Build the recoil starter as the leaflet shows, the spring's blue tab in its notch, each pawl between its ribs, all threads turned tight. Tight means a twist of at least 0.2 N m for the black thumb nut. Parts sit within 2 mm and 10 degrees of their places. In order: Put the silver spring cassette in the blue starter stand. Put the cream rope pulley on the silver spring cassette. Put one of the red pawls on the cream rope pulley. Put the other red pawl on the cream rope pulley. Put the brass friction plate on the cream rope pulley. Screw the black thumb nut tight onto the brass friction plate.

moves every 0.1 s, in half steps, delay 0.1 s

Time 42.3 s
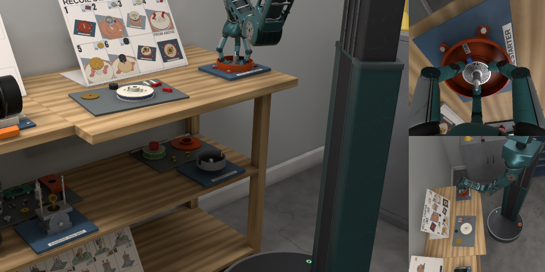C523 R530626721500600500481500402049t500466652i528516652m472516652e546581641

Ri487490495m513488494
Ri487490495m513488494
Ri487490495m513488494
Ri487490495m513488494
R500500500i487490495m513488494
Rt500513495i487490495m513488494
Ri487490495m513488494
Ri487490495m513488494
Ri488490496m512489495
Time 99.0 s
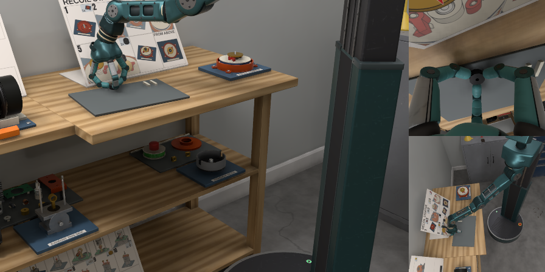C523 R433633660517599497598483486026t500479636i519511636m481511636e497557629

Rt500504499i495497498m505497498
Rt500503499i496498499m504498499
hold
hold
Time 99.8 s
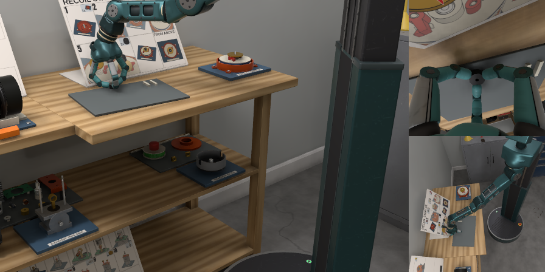C523 R433632660517598497597483486023t500480636i517510636m483510636e497556629

R501448499e503460497
R501448499e501460499
R500456500e500456500
R500470500e496452501
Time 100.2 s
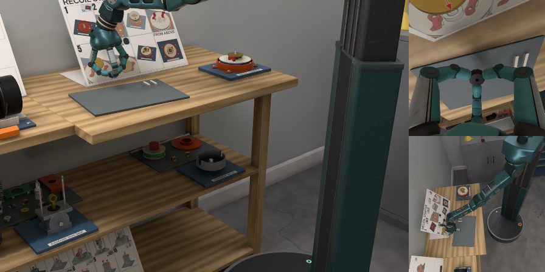C523 R433622660517599497598483486023t500480636i517510636m483510636e498548629

hold
hold
hold
R499498501
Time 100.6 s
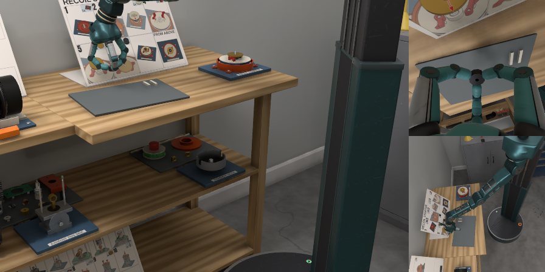C523 R433618660517598497597483486023t500480636i517510636m483510636e497542629

hold
R501494501
R507486504
R520478511500498500500
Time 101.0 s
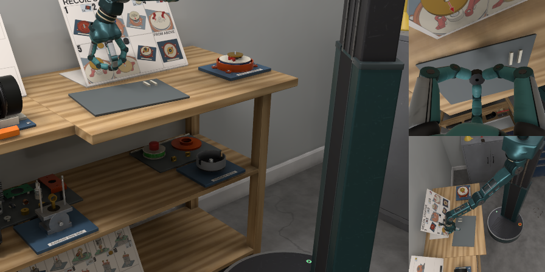C523 R433617660517599497598483486023t500480636i517510636m483510636e497542629

R538472524500496503500
R558474538501492507500
R578476549503490511500t500504497i495497497m506497497
R591480556506486514500t500505497i494496496m506496496
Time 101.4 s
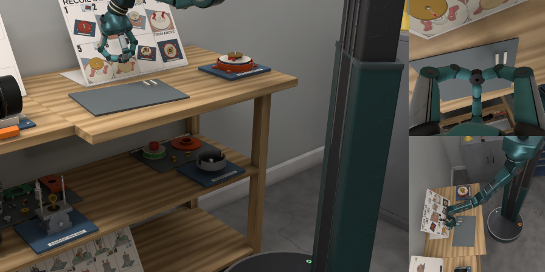C523 R442612666513599499599487490023t500480636i517510636m483510636e506551630

R597484561509484517500m507496496
R597488564509482517500
R597492564511482517500
R597496564513480515500
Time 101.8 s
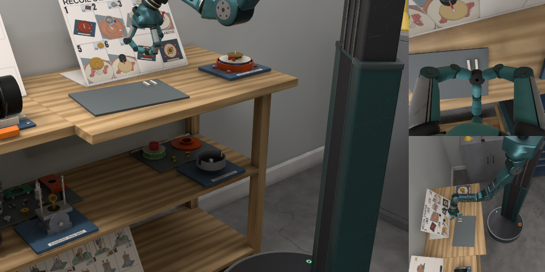C523 R462609679501600506600499501023t500480636i517510635m483510635e524564630

R597500564516478513500
R597500564517476511500m506496497
R597500564517476508500t500503498i496498498m504498498
R597502564516474504500
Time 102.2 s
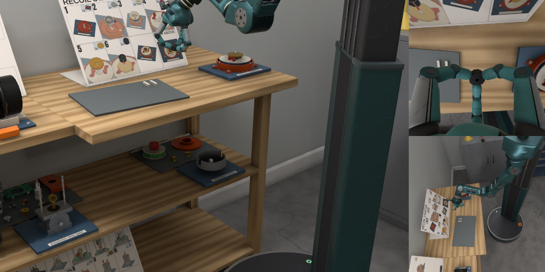C523 R482609692489598516598508518023t500480636i517510635m483510635e538569631

R597504564513472496500
R597504564510470490500
R597504564508468486500
R597504561507464482500
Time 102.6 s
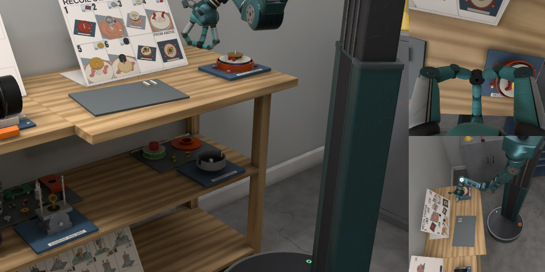C523 R502609706487597522592503538023t500480636i517510635m483510635e546568637

R598506560503458475500
R595508557500454469500t500504497i495497498m505497497
R582512547494450469500t500505497i494497497m506496496
R564514535490450470500m507496496
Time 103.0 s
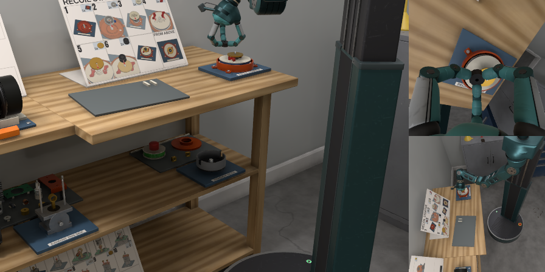C523 R523611717498598521575488564023t500480635i517510635m483510635e549560650

R538514521490454476500
R520516508493462482500
R506514500496474490500
R500508500499486496500t500504498i496497498m504497498
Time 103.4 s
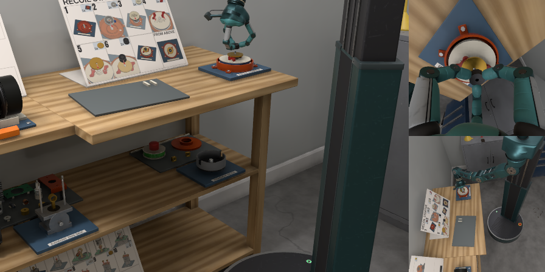C523 R531615721508599516550483585023t500480635i517510635m483510635e548548662

R499504499500494497500t500503498i496498498m503498498
hold
Rm504497498
Rm504497498
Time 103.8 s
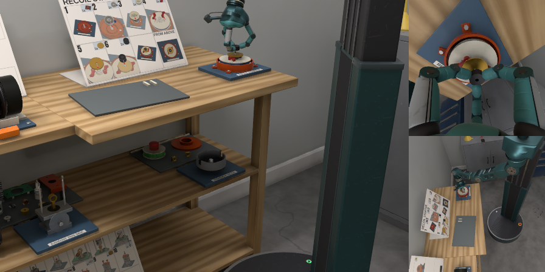C523 R531615721508598515546482587023t500480635i517510636m483510635e547546663

R500500500
R500502500
R500504500
R500506500
R499506501
R500506500
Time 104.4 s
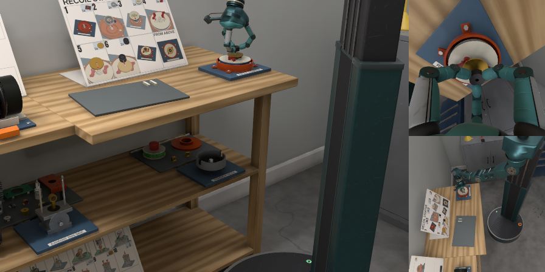C523 R531616721508598515546482587023t500480635i517510636m483510635e547546664

R500506500
R500506500
R500508500t500504498m505497498
Rt500505497i495497497m505496497
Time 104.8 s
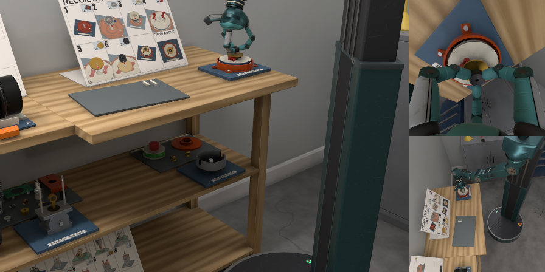C523 R531617721508598516546482587023t500480635i517510635m483510635e547545664

R501506501t500504498i497498498m504497498
hold
Ri496497497m505496497
Rt500505498i494496497m506496496
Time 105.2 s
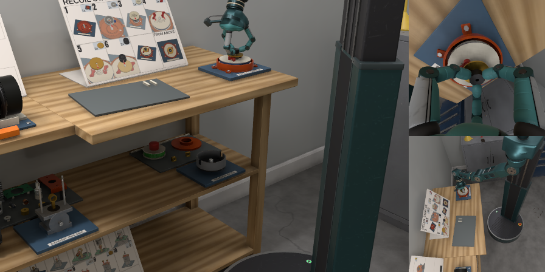C523 R531618721508598515546483587024t500480635i517510636m483510636e547545664

Rt500503498i496497497m504497497
R500500503500504500500t500505498i494496497m506496496
R500500500500514500500t500507497i492495495m508494494
R499500501500528500500t500508496i490494493m510494493
R499502501500546500500i491494493
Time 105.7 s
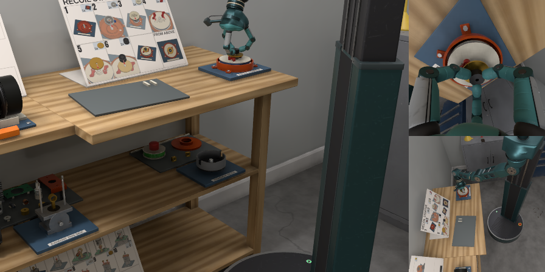C523 R531618721509599515550483585023t500480635i517510636m483510636e547545664

R500500503501564501500t500505498i494496496m507495496
R500500503503582500500t500506497i493495495m508495495
R500500503501596499500t500507497m508494495
R501500501500600500500
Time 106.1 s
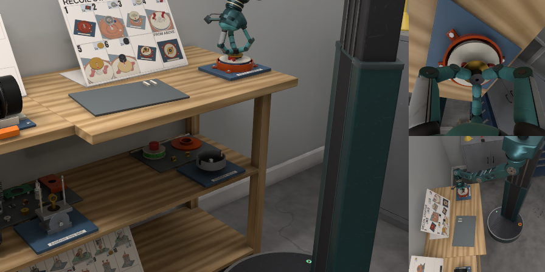C523 R531618721514599510581483556023t500480635i517510636m483510636e549549661

R501502501500600500500t500507496i491495494m509494493
R501502501501600499500t500508495i491494493m510493492
R501500501501600499500m510493493
R501500501501600499500t500508496m510493493
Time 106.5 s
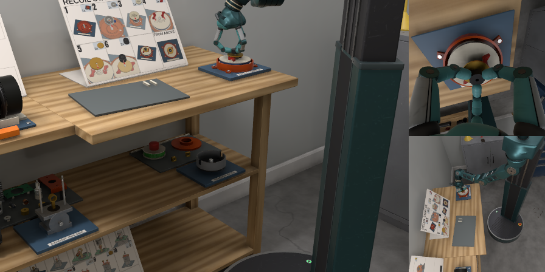C523 R531618721517599498598483488023t500480635i517510636m483510636e550556655

R501500501500602500500t500507497i492495495m508494494
R500500500500602500500m509494494
R500500500500588500500t500505497i494496496m506495495
R500500500500552500500t500506497i493495495m508494495
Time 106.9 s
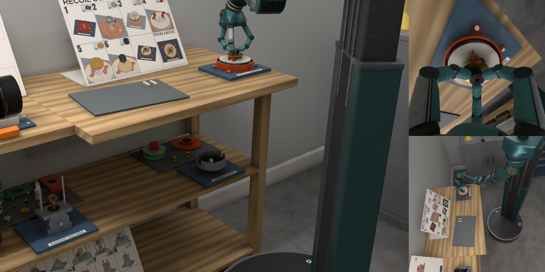C523 R531618721511599487565483426023t500480635i517510636m483510636e549560650

Rt500505498i494496496m506495496
Rm507495495
Rt500506497i492495495m508494494
Rt500504498i495497497m506496496
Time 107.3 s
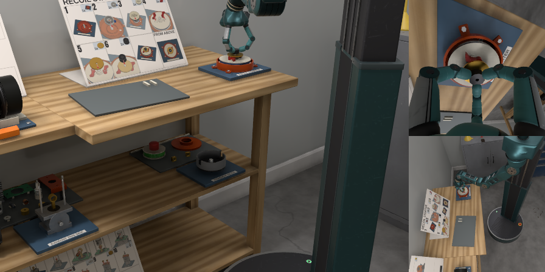C523 R531618720508599486547484413023t500480635i517510636m483510636e549561649

R500500500499498499500t500501499i499499499m501499499
R500500500499490499500t500499500i501500500m499500500
R500500500499472499500t500498500i501501500m499501500
R500500500499448499500t500497500i502501500m498501500
R500500500500416500500t500497500i502501500m498501500
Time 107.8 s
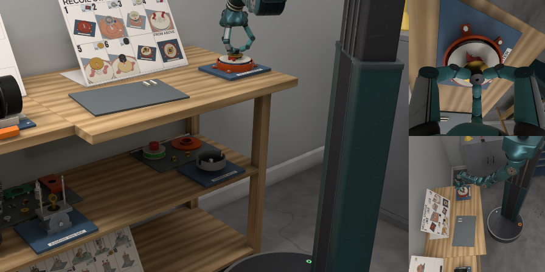C523 R531618720510599486554483418026t500479635i518511636m482511636e549560650

R500500500500394500500t500498500m498501500
R500500500500384500500
R500500500499382501500i501501500
R500500500499380501500t500499501
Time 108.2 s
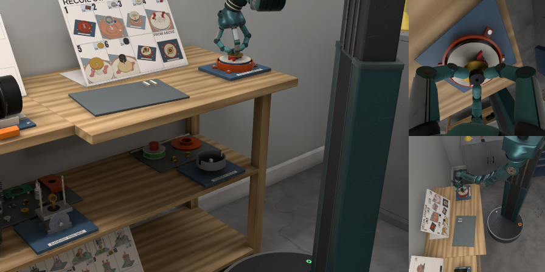C523 R531618721517598495594482472030t500476635i520512636m480512636e550557653

R501500501500380500500
R500500503500382500500m499500500
R499500501500382500500
R500498500500382500500
